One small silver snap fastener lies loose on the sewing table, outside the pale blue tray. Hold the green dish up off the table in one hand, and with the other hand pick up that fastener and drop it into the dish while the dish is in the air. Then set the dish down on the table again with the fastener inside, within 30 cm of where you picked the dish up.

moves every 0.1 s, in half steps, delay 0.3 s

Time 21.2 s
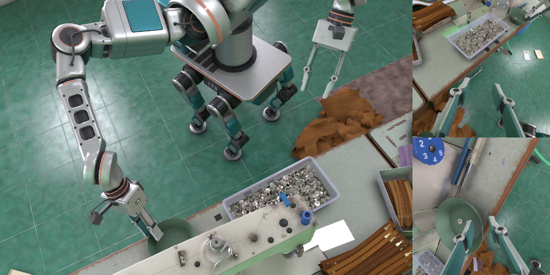C559 R430760329528591469417539540033e388677427 L550723416470579447413500549049e627695509

R475418527500500500506
R470406533
R472404533500500500516
R476418529
R481434524e494482534
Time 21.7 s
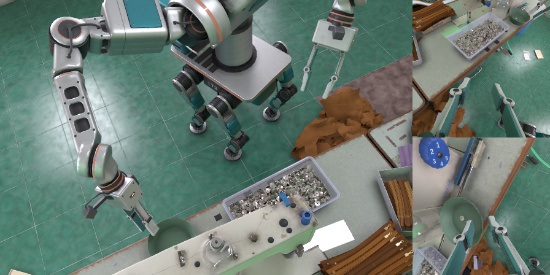C559 R427750332528591468417539540039e387672434 L549723416470579447413500549049e627695509

R488458515e495492522
R493478507e497498512
Re498500504
hold
hold
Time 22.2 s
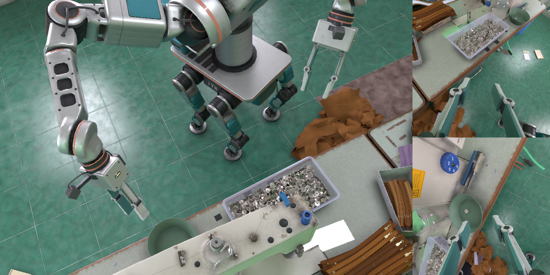C559 R423736337528591468417539540050e386668440 L549723416470579447413500549049e627695509

hold
hold
hold
hold
hold
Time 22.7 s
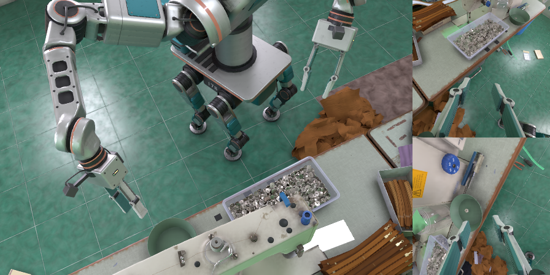C559 R423735337528591468417539540050e386668440 L549723416470579447413500549049e627695509

hold
hold
hold
hold
hold
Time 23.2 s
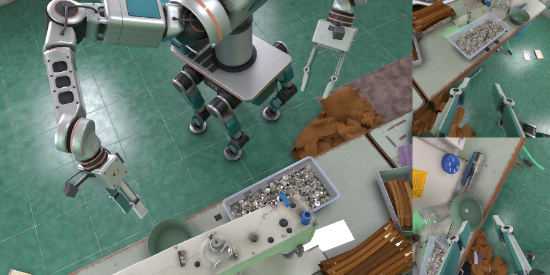C559 R423736337528591468417539540050e386668440 L550723416470579447413500549049e627694509

hold
hold
hold
hold
hold
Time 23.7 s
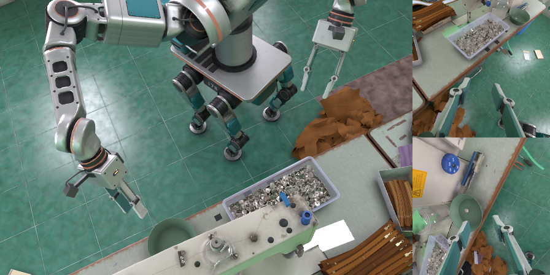C559 R423736337528591468417539540050e386668440 L550723416470579447413500549049e627694509

done
